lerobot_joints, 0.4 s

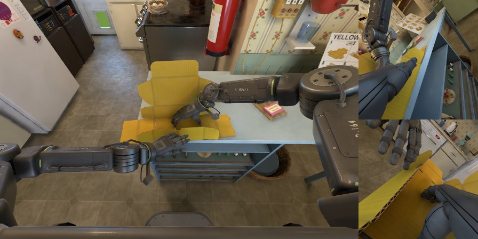R joints 92 25 -122 82 -42 36 110, 522 -34 807, 0 1 -100, -9 100 1, 81, tips 12 -19 98, 18 96 99, 3 101 98, -11 100 96, -23 97 79. L joints 54 52 -94 134 12 -43 51, 377 31 818, 18 -21 -96, -57 78 -27, 25, tips 47 -87 63, 22 -121 81, 4 -128 86, -26 -102 97, -33 -96 78. Torso joints 680. Base. Head 0 52. Camera 145 1 1343, 60 0 -80, 0 -100 0
{"right_j1.pos": 92.1, "right_j2.pos": 25.5, "right_j3.pos": -122.4, "right_j4.pos": 82.3, "right_j5.pos": -41.8, "right_j6.pos": 35.8, "right_j7.pos": 109.6, "right_grip.pos": 100, "right_thumb_x.pos": 11.9, "right_thumb_y.pos": -19.1, "right_thumb_z.pos": 98.4, "right_index_x.pos": 17.9, "right_index_y.pos": 96.2, "right_index_z.pos": 99.4, "right_middle_x.pos": 2.6, "right_middle_y.pos": 101.3, "right_middle_z.pos": 98.2, "right_ring_x.pos": -10.6, "right_ring_y.pos": 100.3, "right_ring_z.pos": 96.2, "right_little_x.pos": -23.4, "right_little_y.pos": 97.0, "right_little_z.pos": 78.7, "left_j1.pos": 54.3, "left_j2.pos": 51.9, "left_j3.pos": -93.6, "left_j4.pos": 134.5, "left_j5.pos": 11.8, "left_j6.pos": -43.0, "left_j7.pos": 50.8, "left_grip.pos": 31, "left_thumb_x.pos": 46.6, "left_thumb_y.pos": -86.9, "left_thumb_z.pos": 62.7, "left_index_x.pos": 22.3, "left_index_y.pos": -120.7, "left_index_z.pos": 81.4, "left_middle_x.pos": 3.7, "left_middle_y.pos": -127.8, "left_middle_z.pos": 86.4, "left_ring_x.pos": -26.0, "left_ring_y.pos": -102.2, "left_ring_z.pos": 96.5, "left_little_x.pos": -33.3, "left_little_y.pos": -96.3, "left_little_z.pos": 77.8, "t1.pos": 679.9, "forward.pos": 0.0, "left.pos": 0.0, "turn_left.pos": 0.0, "pan.pos": 0.1, "tilt.pos": 52.1}

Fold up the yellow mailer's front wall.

{"right_j1.pos": 91.4, "right_j2.pos": 25.0, "right_j3.pos": -122.8, "right_j4.pos": 81.6, "right_j5.pos": -42.0, "right_j6.pos": 35.8, "right_j7.pos": 109.5, "right_grip.pos": 100, "right_thumb_x.pos": 13.0, "right_thumb_y.pos": -9.5, "right_thumb_z.pos": 102.0, "right_index_x.pos": 17.4, "right_index_y.pos": 93.7, "right_index_z.pos": 100.3, "right_middle_x.pos": 3.7, "right_middle_y.pos": 96.4, "right_middle_z.pos": 100.3, "right_ring_x.pos": -10.6, "right_ring_y.pos": 100.0, "right_ring_z.pos": 95.8, "right_little_x.pos": -23.9, "right_little_y.pos": 97.1, "right_little_z.pos": 78.7, "left_j1.pos": 78.8, "left_j2.pos": 69.2, "left_j3.pos": -104.4, "left_j4.pos": 142.1, "left_j5.pos": 50.6, "left_j6.pos": -36.6, "left_j7.pos": 22.8, "left_grip.pos": 31, "left_thumb_x.pos": 46.6, "left_thumb_y.pos": -86.9, "left_thumb_z.pos": 62.7, "left_index_x.pos": 22.3, "left_index_y.pos": -120.3, "left_index_z.pos": 81.9, "left_middle_x.pos": 3.7, "left_middle_y.pos": -128.3, "left_middle_z.pos": 85.9, "left_ring_x.pos": -17.5, "left_ring_y.pos": -118.0, "left_ring_z.pos": 85.9, "left_little_x.pos": -33.0, "left_little_y.pos": -101.6, "left_little_z.pos": 72.7, "t1.pos": 679.9, "forward.pos": -0.2, "left.pos": 0.0, "turn_left.pos": 0.0, "pan.pos": 0.1, "tilt.pos": 52.0}
